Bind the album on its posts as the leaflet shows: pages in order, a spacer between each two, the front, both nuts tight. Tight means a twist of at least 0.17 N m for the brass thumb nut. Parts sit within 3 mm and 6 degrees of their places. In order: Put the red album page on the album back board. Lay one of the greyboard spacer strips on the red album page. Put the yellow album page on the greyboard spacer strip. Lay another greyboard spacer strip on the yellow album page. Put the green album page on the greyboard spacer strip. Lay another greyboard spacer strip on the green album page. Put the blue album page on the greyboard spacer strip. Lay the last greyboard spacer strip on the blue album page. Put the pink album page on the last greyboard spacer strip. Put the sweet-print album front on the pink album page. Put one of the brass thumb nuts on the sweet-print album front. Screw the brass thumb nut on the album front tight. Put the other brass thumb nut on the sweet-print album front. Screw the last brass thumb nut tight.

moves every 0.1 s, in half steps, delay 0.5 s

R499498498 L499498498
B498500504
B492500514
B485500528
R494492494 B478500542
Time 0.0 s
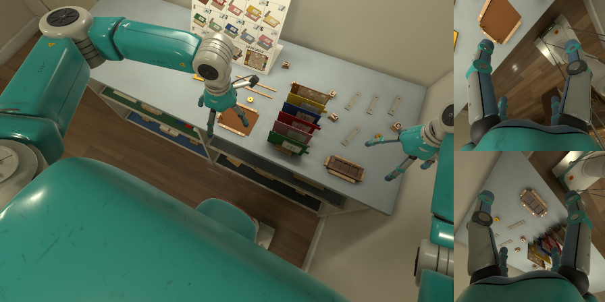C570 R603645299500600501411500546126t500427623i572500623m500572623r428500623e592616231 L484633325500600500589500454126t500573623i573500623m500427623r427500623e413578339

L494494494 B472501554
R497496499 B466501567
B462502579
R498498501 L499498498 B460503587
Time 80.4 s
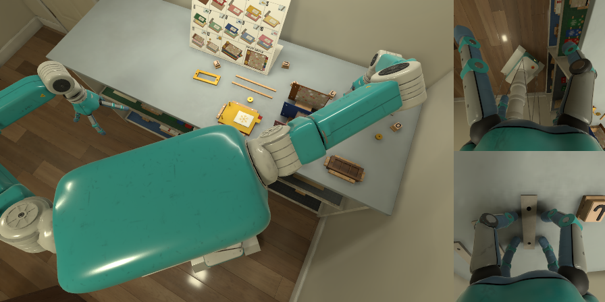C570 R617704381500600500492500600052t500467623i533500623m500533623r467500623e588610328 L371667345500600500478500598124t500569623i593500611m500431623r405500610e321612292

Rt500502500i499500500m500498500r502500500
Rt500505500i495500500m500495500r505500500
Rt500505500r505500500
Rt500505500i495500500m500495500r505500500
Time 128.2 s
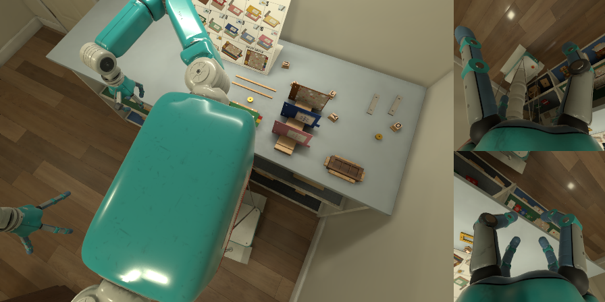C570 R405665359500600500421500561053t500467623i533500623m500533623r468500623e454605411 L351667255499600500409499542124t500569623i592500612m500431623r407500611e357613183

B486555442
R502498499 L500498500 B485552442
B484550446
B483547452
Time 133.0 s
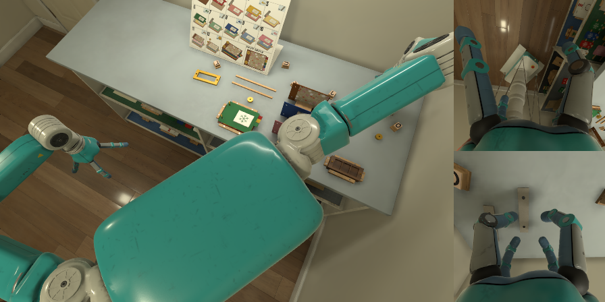C570 R635693379499600500470500596053t500467623i533500623m500533623r468500623e599596334 L379667304500600500450499587124t500569623i592500612m500431623r407500611e342613241

hold
hold
hold
R500502500 L500502500e499514498
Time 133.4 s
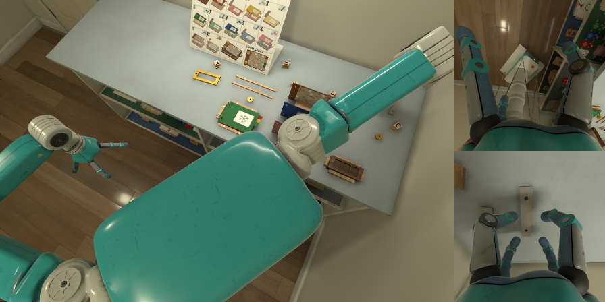C570 R636696378500600500471500596053t500467623i533500623m500533623r468500623e598597336 L379667304500600500450499587124t500569623i592500612m500431623r407500611e342613241

R499516498e498516504 L500516500e498542501
R499530498e498530504 L500530500e498562501
R500534500e498536501 L502534499e499566503
R502524499e498528501 L502522499e499554503
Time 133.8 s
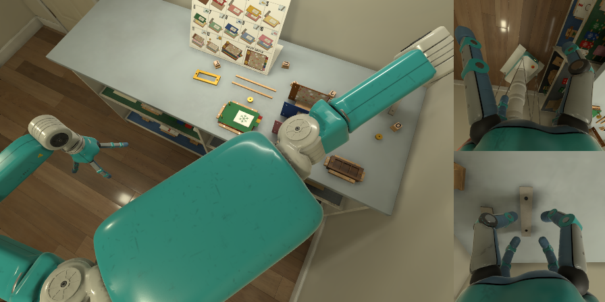C570 R635696378500600500471500596053t500467623i533500623m500533623r468500623e598597336 L379667304500600500450499587124t500569623i592500612m500431623r407500611e342613241

Re499512503 Le501532502
Re500502500 Le500512500
hold
hold
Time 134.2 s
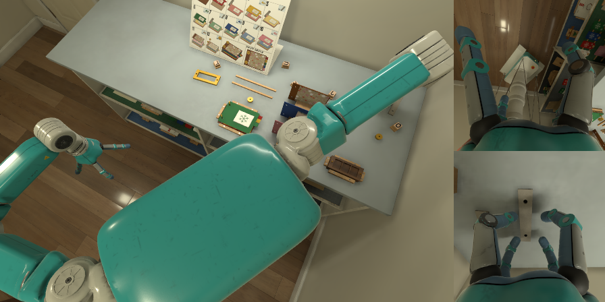C570 R635702378500600500471500596053t500467623i533500623m500533623r468500623e597602337 L379673304500600500450499587124t500569623i592500612m500431623r407500611e342624241

R500498500
hold
R501500495500502500500
R504502491500504500500
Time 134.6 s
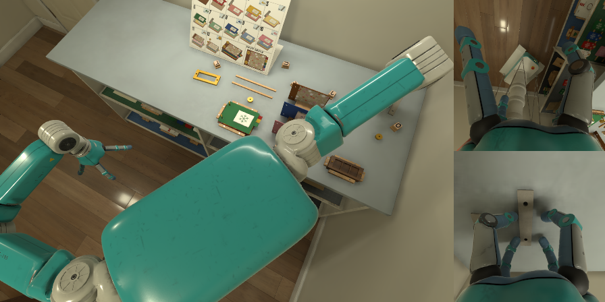C570 R635703378500600500471500596053t500467623i533500623m500533623r468500623e597604337 L379674304500600501450499587124t500569623i592500612m500431623r407500611e342628241

R503502489500504500500
R502500492
R501500495
R501502497
hold
R500500500
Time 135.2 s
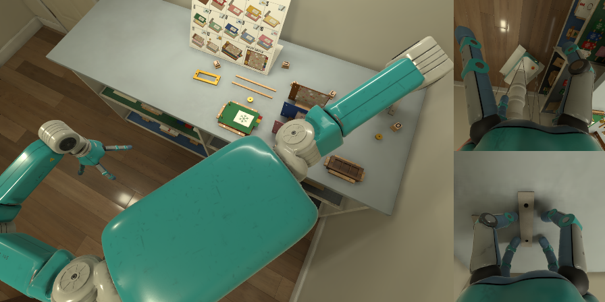C570 R636704377500600500472500596053t500467623i533500623m500533623r468500623e597604337 L379674304500600500450499587124t500569623i592500612m500431623r407500611e342628241

R500498500
hold
hold
hold
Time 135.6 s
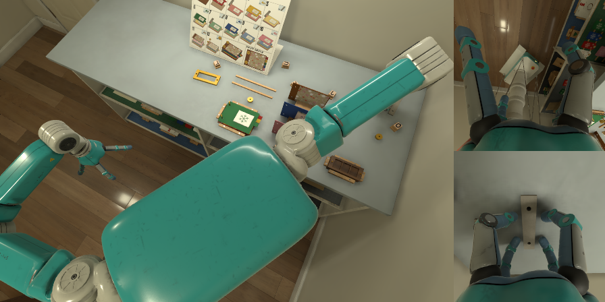C570 R636704376500600500473500596053t500467623i533500623m500533623r468500623e597604337 L379674304500600501450499587124t500569623i592500612m500431623r407500611e342628241

hold
hold
R501498497t500504500i495500500m500496500r504500500
hold
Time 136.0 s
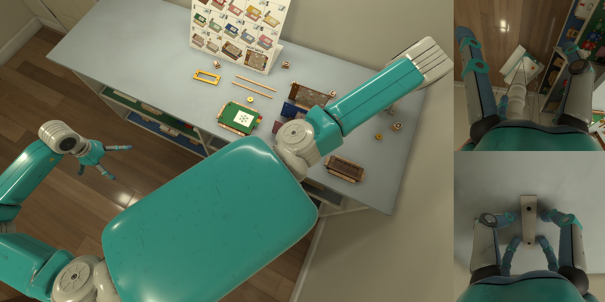C570 R636704376500600500473500596053t500467623i533500623m500533623r468500623e597604337 L379674304500600500450499587124t500569623i592500612m500431623r407500611e342628241

Rt500504500i495500500m500496500r504500500
Rt500504500i495500500m500496500r504500500
Rt500504500i495500500m500496500r504500500
Rt500504500i495500500m500496500r504500500
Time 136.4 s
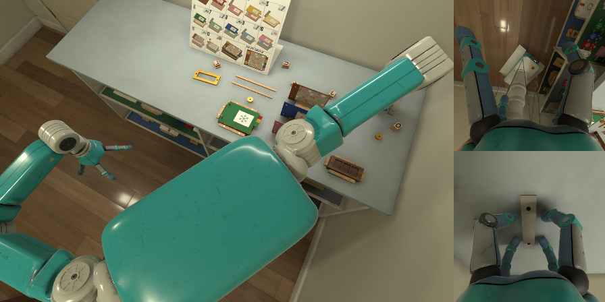C570 R636704376500600500473500596053t500467623i533500623m500533623r468500623e597604337 L379674304500600500450499587124t500569623i592500612m500431623r407500611e342628241

Rt500504500i495500500m500496500r504500500
Rt500504500i495500500m500496500r504500500
Rt500504500i495500500m500496500r504500500
Rt500502500i499500500m500496500r504500500
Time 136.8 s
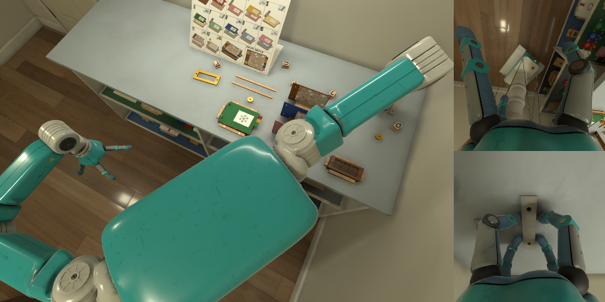C570 R636704376500600500473500596043t500472623i527500623m500528623r473500623e597604337 L379674304500600500450499587124t500569623i592500612m500431623r407500611e342628241

R500498500t500498500m500496500r502500500
Rt500501499i496500498m500498499r502500499
Rt500506498i490500496m500494497r506500497
Ri490500496m500492497r508500497
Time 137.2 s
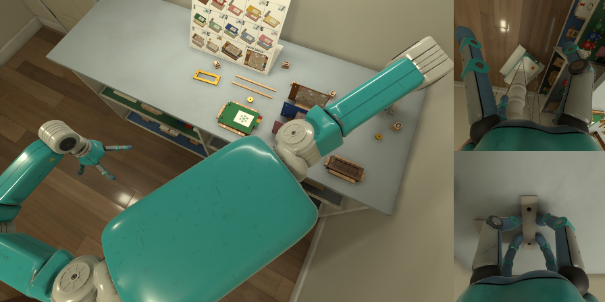C570 R636704376500600500473500596034t500477623i522500623m500524623r476500623e597604337 L379674304500600500450499587124t500569623i592500612m500431623r407500611e342628241

hold
Rt500504498i491500496m500493497r509500496
Rt500506498i490500496m500491496r510500496
Ri489500495m500490495r511500495
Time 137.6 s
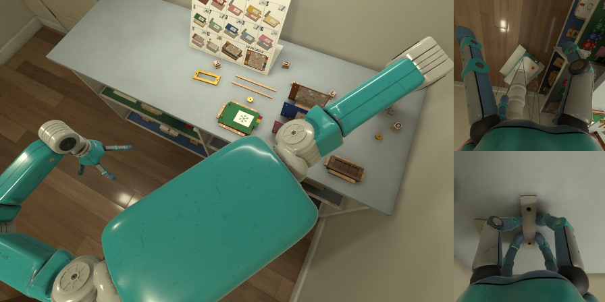C570 R636704376500600500473500596032t500477623i522500623m500522623r478500623e597604337 L379674304500600500450499587124t500569623i592500612m500431623r407500611e342628241

Rt500507497i488500495m500489495r512500495
R502496499
R502490499
R500476500
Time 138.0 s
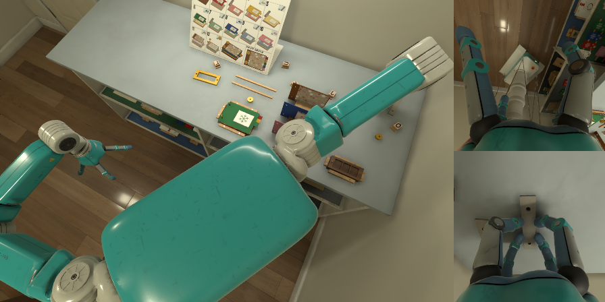C570 R636704376500600500473500596027t500480622i519500622m500520622r479500622e598604337 L379674304500600501450499587124t500569623i592500612m500431623r407500611e342628241

R499456498e511478468
R488440495
R464426491500496500500
R439416487500492500500
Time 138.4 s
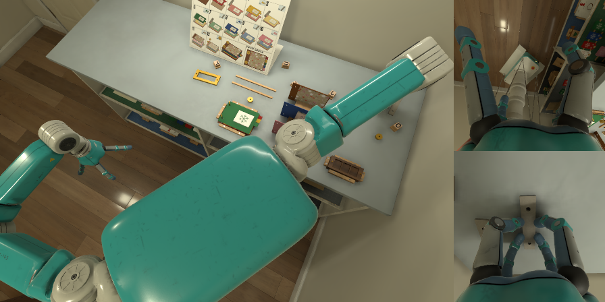C570 R636704376500600500473500596027t500480622i519500622m500520622r479500622e598604337 L379674304500600500450499587124t500569623i592500612m500431623r407500611e342628241

R424412482500490500500
R412416485500488500500
R402424491498486501500
R393438500498486501500
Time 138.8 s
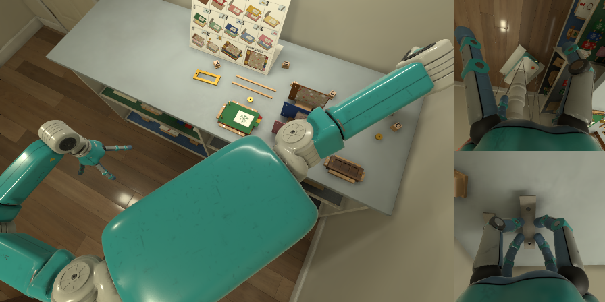C570 R634694376500600500473500596027t500480622i519500622m500520622r479500623e601597325 L379674304500600500450499587124t500569623i592500612m500431623r407500611e342628241

R389460512501486502500
R382478521501486502500
R382490528498488501500
R382496533498488501500
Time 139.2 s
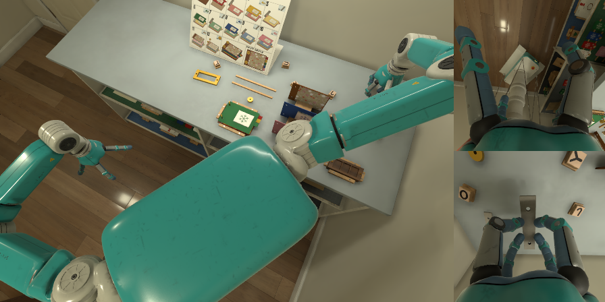C570 R617676373501600500465500594027t500480622i519500622m500520622r479500623e600586311 L379674304500600500450499587124t500569623i592500612m500431623r407500611e342628241

R382500533501488502500
R383500530501486502500
R379498528500486500500
R380498525500486500500
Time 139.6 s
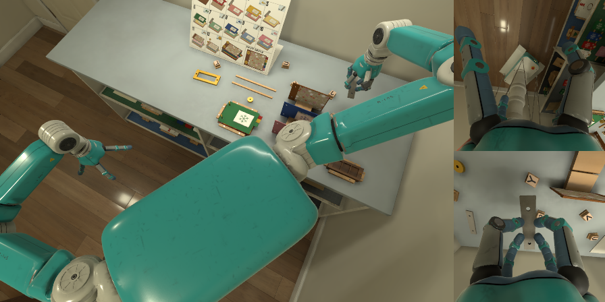C570 R592669376500600500455500589027t500480622i519500622m500520622r479500623e599583312 L379674304500600501450499587124t500569623i592500612m500431623r407500611e342628241

R378498519501486502500
R378498510501484502500
R379498500498484501500
R378498494498482501500
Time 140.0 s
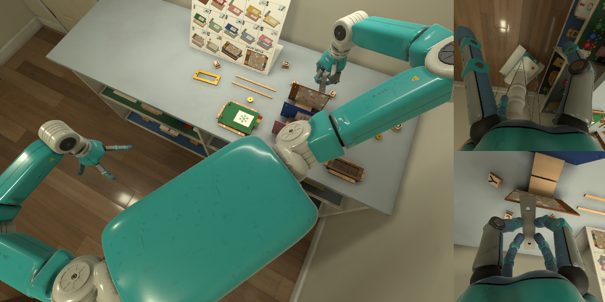C570 R567669383500600500447500585027t500480622i519500622m500520622r479500623e597589325 L379674304500600501450499587124t500569623i592500612m500431623r407500611e342628241

R378498486501482502500
R377496480501482502500e436544577
R378496475500482500500
R380498471500482500500
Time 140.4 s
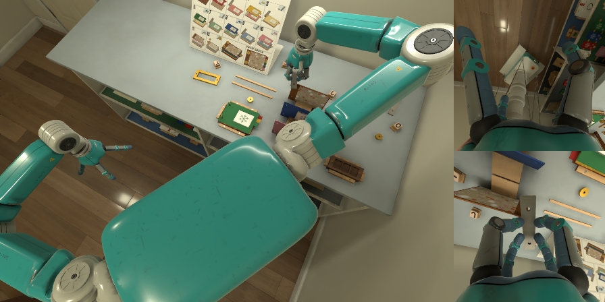C570 R544669386500600500439500579027t500480622i519500622m500520622r479500623e594596338 L379674304500600501450499587124t500569623i592500612m500431623r407500611e342628241

R384500464500482500500
R386498456501482502500
R391496446501482502500e403520544
R395496437500484500500e396510536
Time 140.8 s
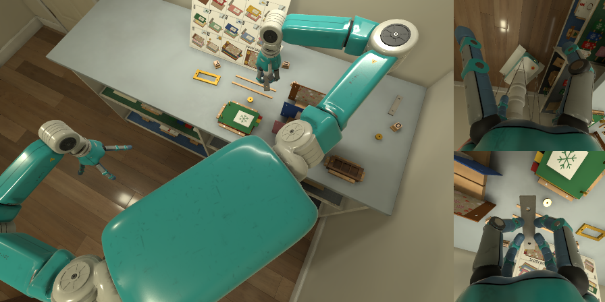C570 R514669383500600500428500569027t500480622i519500622m500520622r479500623e579609359 L379674304500600501450499587124t500569623i592500612m500431623r407500611e342628241

R399498427500484500500e392508529
R405498422501484502500
R409496417501486502500
R412496415500486500500
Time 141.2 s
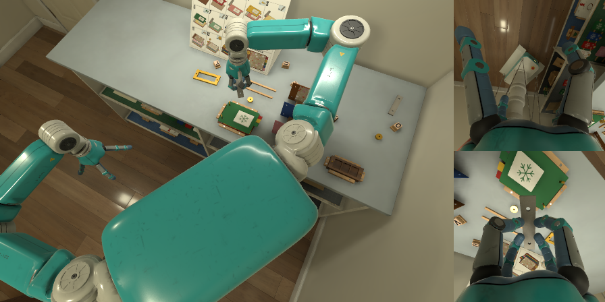C570 R489669375500600500419500559027t500480622i519500622m500520622r479500623e559616371 L379674304500600500450499587124t500569623i592500612m500431623r407500611e342628241

R411498413500486500500
R408502420498486501500
R402508428498484501500
R394514439501484502500
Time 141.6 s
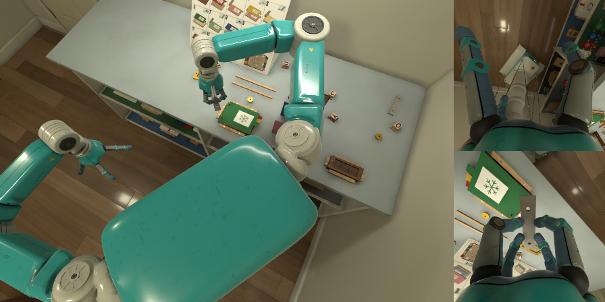C570 R467669359500600500413500549027t500480622i519500622m500520622r479500623e535618376 L379674304500600500450499587124t500569623i592500612m500431623r407500611e342628241

R391522453501484502500
R394532465501484502500
R410544477500488500500e424516454
R434550486499490503500e445524463
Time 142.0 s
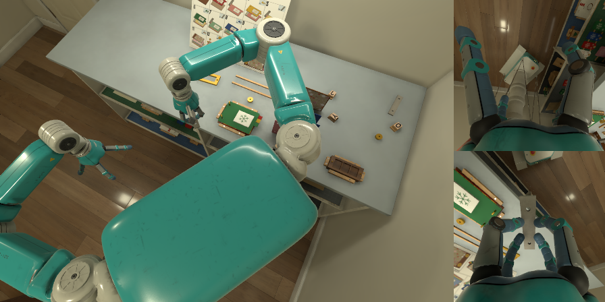C570 R447669342500600500408500540027t500480622i519500622m500520622r479500623e509620372 L379674304500600500450499587124t500569623i592500612m500431623r407500611e342628241

R468542493e472524480
R492528498
R500512500
R502500499500500500500
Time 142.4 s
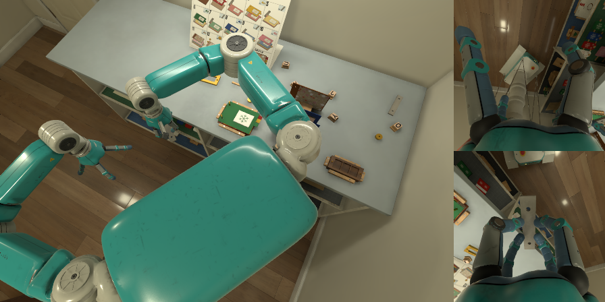C570 R425676333500600500404500529027t500480622i519500622m500520622r479500623e488624362 L379674304500600500450499587124t500569623i592500612m500431623r407500611e342628241

hold
hold
B500500502
B501500508
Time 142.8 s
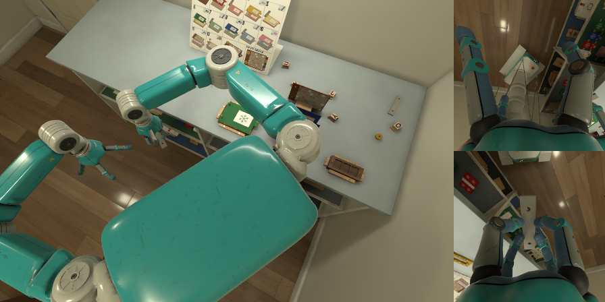C570 R418684332500600500403500526027t500480622i519500622m500520622r479500623e485627360 L379674304500600500450499587124t500569623i592500612m500431623r407500611e342628241

B503500519
B504500533
R500498496 L500498496 B505501543
B506503550
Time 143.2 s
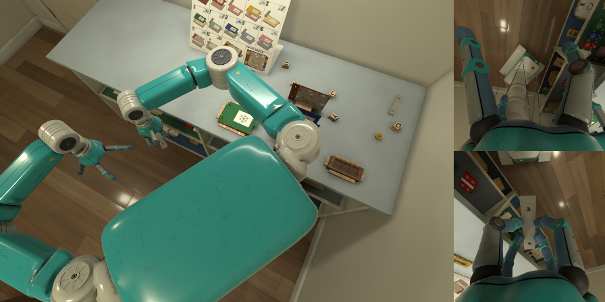C570 R418684332500600500403500526027t500480622i519500622m500520622r479500623e485627360 L379674304500600500450499587124t500569623i592500612m500431623r407500611e342628241

B507505557
R498498501 B509506563
B510509565
L499498498 B510512564
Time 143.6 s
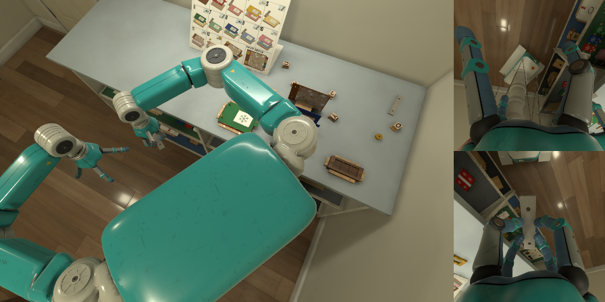C570 R413684329500600500402500519027t500480622i519500622m500520622r479500623e475627361 L375674298500600500444499583124t500569623i592500612m500431623r407500611e343628231

B509514564
B509517561
B508520556
B508523552
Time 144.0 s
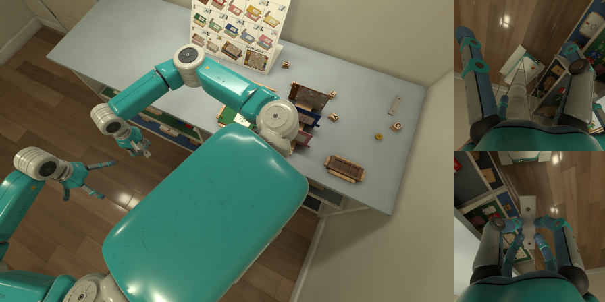C570 R397684318500600500400500500027t500480622i519500622m500520622r479500623e451627362 L367674280499600500429499571124t500569623i592500612m500431623r407500611e349628207

B507526547
B506529541
R502498499 B506531535
B506533528
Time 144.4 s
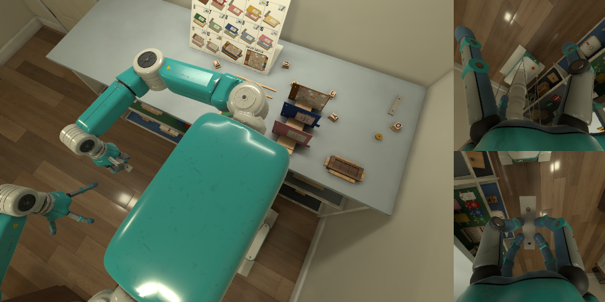C570 R381684301500600500403500475027t500480622i519500622m500520622r479500623e422627357 L361674258499600500414499551124t500569623i592500612m500431623r407500611e361628182

R500498500 L498498501 B505535520
B505536515
B505536516
B505537506
